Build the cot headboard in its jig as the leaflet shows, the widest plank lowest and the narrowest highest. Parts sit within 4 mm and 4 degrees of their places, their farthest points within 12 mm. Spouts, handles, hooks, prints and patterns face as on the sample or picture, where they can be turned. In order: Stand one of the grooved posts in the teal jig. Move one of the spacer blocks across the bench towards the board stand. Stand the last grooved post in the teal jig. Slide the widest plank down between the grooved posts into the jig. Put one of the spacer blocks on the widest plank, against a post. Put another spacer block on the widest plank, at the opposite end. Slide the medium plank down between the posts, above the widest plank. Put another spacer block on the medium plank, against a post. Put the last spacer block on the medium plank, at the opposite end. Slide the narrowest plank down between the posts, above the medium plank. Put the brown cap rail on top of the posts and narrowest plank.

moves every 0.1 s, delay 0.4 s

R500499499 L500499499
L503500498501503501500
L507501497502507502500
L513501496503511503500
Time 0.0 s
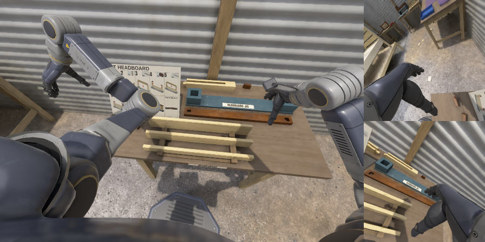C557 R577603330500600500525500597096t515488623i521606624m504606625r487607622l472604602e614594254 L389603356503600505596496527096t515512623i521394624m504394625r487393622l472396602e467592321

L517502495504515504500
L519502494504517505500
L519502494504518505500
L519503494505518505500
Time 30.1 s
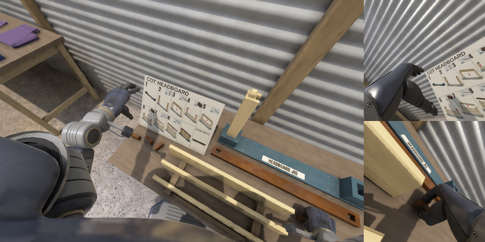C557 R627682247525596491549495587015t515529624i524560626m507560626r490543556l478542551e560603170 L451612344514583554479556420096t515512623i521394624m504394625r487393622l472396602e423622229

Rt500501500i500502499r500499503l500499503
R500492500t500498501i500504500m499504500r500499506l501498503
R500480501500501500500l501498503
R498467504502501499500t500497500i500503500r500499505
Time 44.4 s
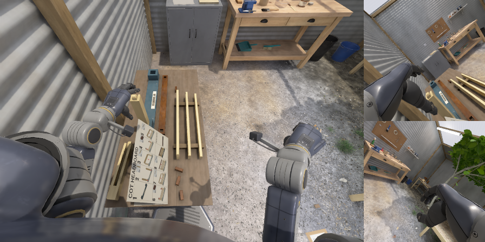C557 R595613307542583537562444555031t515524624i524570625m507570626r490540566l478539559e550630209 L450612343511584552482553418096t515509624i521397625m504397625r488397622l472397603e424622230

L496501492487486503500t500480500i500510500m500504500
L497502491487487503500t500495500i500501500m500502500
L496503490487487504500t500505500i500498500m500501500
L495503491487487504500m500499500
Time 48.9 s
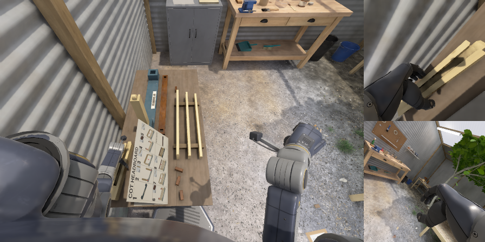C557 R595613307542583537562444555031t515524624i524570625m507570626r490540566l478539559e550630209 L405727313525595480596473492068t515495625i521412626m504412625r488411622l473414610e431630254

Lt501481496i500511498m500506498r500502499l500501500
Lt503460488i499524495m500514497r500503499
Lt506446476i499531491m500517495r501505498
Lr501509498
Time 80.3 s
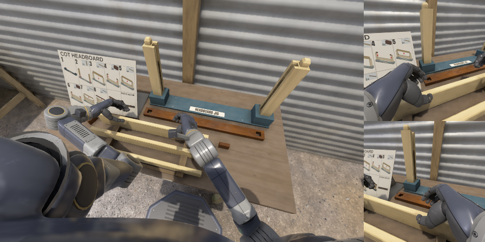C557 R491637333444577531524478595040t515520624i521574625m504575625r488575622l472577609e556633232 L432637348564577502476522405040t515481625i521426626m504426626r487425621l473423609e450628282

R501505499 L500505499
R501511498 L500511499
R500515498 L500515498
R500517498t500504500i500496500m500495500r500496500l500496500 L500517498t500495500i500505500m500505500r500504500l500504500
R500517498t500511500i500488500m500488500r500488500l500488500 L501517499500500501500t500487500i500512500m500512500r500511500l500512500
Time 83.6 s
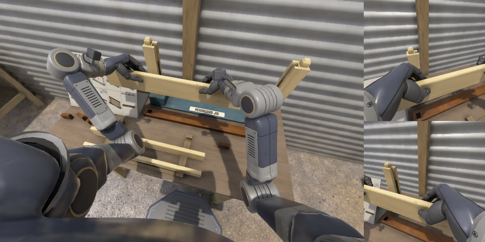C557 R520592348444577531523478595011t517534623i522561625m506559625r487557622l473557609e559625263 L461593363563577501476521405011t516465623i522438625m503440624r487442622l473441609e452619299

R537463519 L538462518
R538464520 L539464519
R539465520 L540466519
R539466521 L541466520r502510496
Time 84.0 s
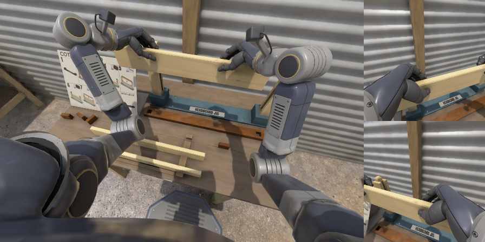C557 R537572357444577531523478595011t517534623i522560625m506559625r487557622l473557609e566609282 L478573372564577501476521405011t516465623i521438625m503440625r487442622l472441609e455606313

R539469521 L540468520
R535479519 L537479518
R529492515 L531493514
R517505509 L519505508
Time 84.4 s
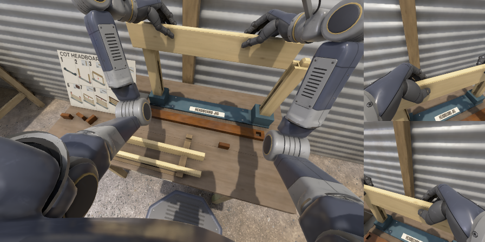C557 R553557366444577531523478595011t517534623i522560625m506559625r487557622l473557609e574594291 L495558381563577501476521405011t516465623i521438625m503440625r487442622l472441609e462593321

R505512504t504546471m499486493r502491496 L507511503
R499510501 L501510500
hold
hold
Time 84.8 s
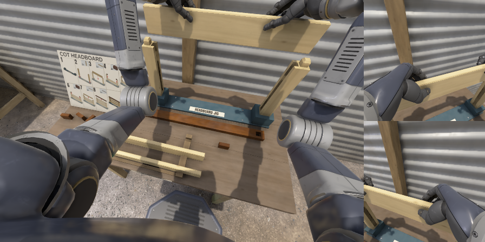C557 R566552372444577531523478595011t517534623i522560625m506559625r487557622l473557609e579586293 L507553387563577501476521405011t516465623i521439625m503440625r488442622l472441609e466586323

Lt504455472r501510495l502503499
L499502499
R497506501500500499500 L498508499500499499500
R496511502 L497514498500498498500
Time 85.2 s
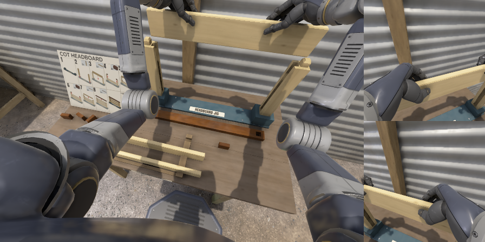C557 R566555372444577531523478595011t516534623i522560625m504559625r488557622l472556609e579589292 L508556388564577502476522405011t516465623i521439625m503440625r488442622l472441609e467589322

R497514502499500499500 L498518498
R498515500499500498500 L499518499500499499500
R498513500500501499500 L499515499500500499500
R497511500 L498511499
R495510500 L496508499
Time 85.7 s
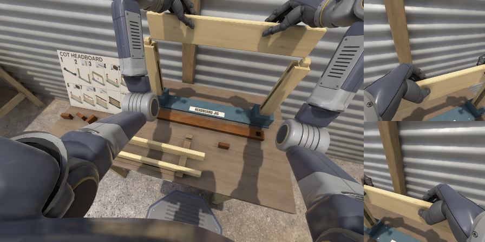C557 R566558373445578531522478595011t516533623i522560625m504559625r488557622l472557609e579591291 L507560387565576502478522405011t516466623i521439625m503440625r487442621l473441609e467593319

R495509501500501501500 L496506500500499502500
R496508501500501502500 L498504500501499502500
R498507500500501502500 L500503499501499502500
R499505499
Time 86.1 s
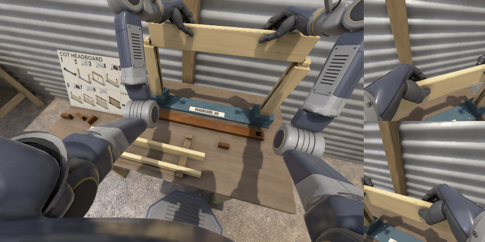C557 R566563373446578531521477595011t516533623i522560625m504559625r488557622l472557609e578595290 L507565387566575502477522405011t516466623i521439625m503440625r487442621l473441609e466597317

hold
Lt503455473l501502499
hold
R498503500 L499502499
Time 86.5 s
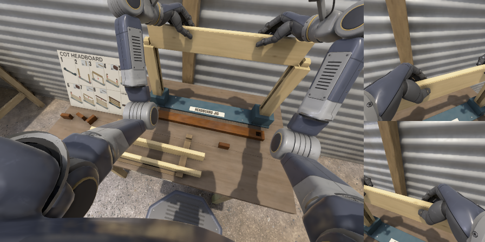C557 R565566373444577531522478595011t516533623i522560625m504559625r488557622l472557609e577597289 L506567388564577503477522405011t516466623i521439625m503440625r487442621l473441609e466597317

R498514500 L499513499
R498527500 L499528499
R498542500 L500542499
R498552500 L500551499
R498556500 L500555498
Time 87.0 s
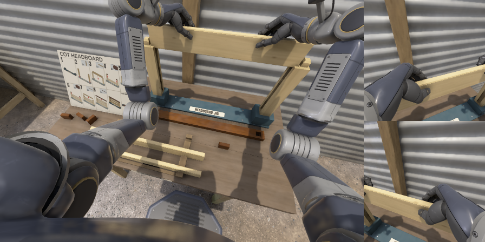C557 R565568373444577531522478595011t516533623i522560625m504559625r488557622l472557609e577598288 L506568388564577503477522405011t516466623i521439625m503440625r487442621l473441609e466599316

R498556499 L499556498
R498557499 L499557499
R498558500 L500557499
R498557500 L500556498
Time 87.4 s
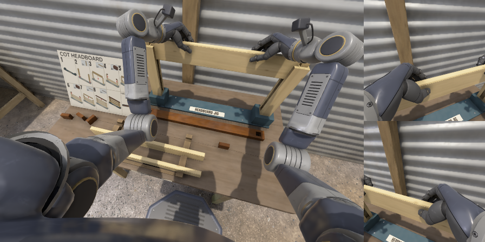C557 R565586373444577531522478595011t516533623i522560625m504559625r488557622l472557609e573610279 L506586388564577502477522405011t516466623i521439625m503440625r487442621l473441609e464611306

R499555499 L500554498
R498548499 L500547498
R498538499 L499537498
R498527499 L499526498
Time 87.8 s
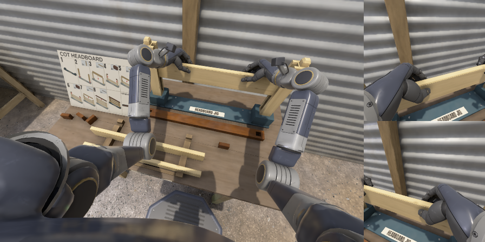C557 R565607373444577531522478595011t516533623i522560625m504559625r488557622l473557609e570618271 L506607388564577502477522405011t516466623i521439625m503440625r487442621l473441609e463618298

R498519499 L499518498
R498510499t504546471m501487494l501497499 L499510499
hold
Lt503456473r501510495l500502500
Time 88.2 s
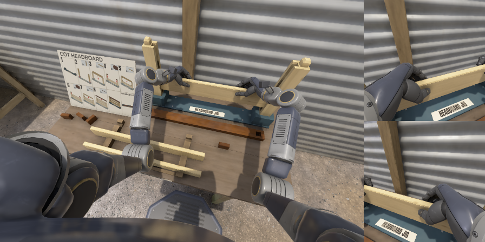C557 R566628373444577531522478595011t516533623i522560625m504559625r488557622l473557609e566623263 L507628388564577502477522405011t516466623i521439625m503440625r487442621l473441609e461624289

hold
R498502499t502537481i498476489m500490495r500493497l501498499 L499502498t501465483i498523490m501510496r501508496l500501500
Rt500514496i499492498m500496499r500498499l500499500 Lt500487496i499508498m501504499r501503499
Rt500499500i500501500m500501500r500501500l500501500 Lt500501500i502499500m500499500r500499500l501499500
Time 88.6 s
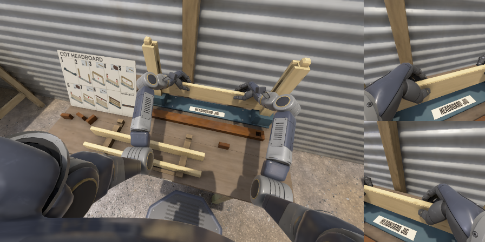C557 R566632373444577531522478595011t516533623i522560625m504559625r488557622l472557609e566624263 L507632388564577502477522405011t516466623i521439625m503440625r487442621l473441609e461624289

Rt500498500i500502500m501502500r501502500l500502500 Lt501502500i505498501m500498500r500498500l500498500
Rt500498499i500503499m500503499r501503500l500503500 Lt500503500i502497500m500497500r500497500l500497500
R498502499500500500500t500497500i500504500m500504500r500504500l500505500 Lt500503500i501497500m500496500r500496500l500496500
Rt500496500i499505500m500505500r499507500l500508500 Lt499505500i501496499r500495500l500494500
R500500499t499498501i500502500l500508500 Lt499503501i500498500l500495500
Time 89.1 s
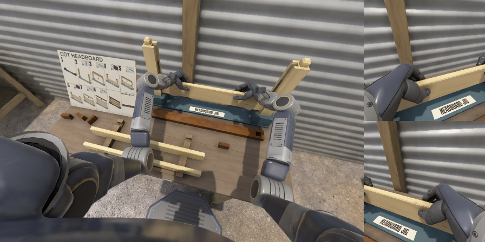C557 R566632374444577531523478595015t516531624i522562626m504560626r488558622l472557609e566624263 L507632388564577503477522405015t516468624i520437626m503439625r487440621l473440609e461624289

L499497499t500505501i500497500m501496500r500495500l500493500
Ri500499500 L500486499t500504500m501496500r500495500l500494500
L500474500
L500470500
